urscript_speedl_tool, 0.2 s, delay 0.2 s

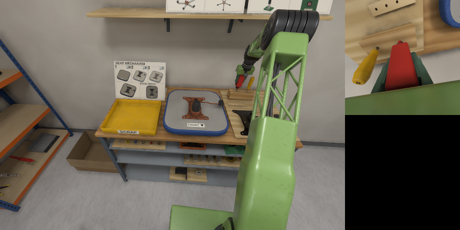R 521 575 977, 2 98 20, -100 1 5, 41. Base. Camera 1534, 0 69 72, 100 0 0

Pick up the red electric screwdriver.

speedl(in_tool([-0.021, 0.004, -0.119, 0.00, 0.00, 0.00]), a=5)
rq_move(177)
set_base([0.000, 0.000, 0.00])
